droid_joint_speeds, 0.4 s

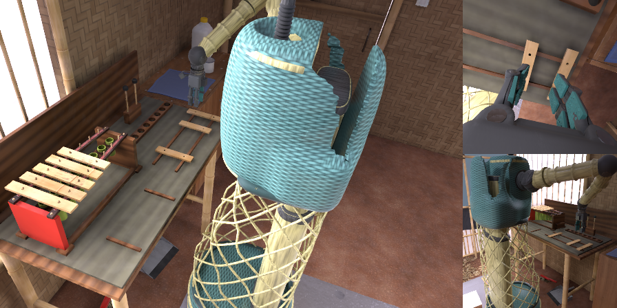R joints 142 73 5 134 75 56 58, 448 -415 157, 0 0 -100, -5 -100 0, 49. Torso joints 829. Base. Camera -58 1007 1084, 16 -75 -64, -95 -28 10

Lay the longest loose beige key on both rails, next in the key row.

[0.30, -0.11, -0.72, -0.18, -0.08, -0.46, -0.21, 0.56, -0.001, 0.000, 0.000, 0.003]
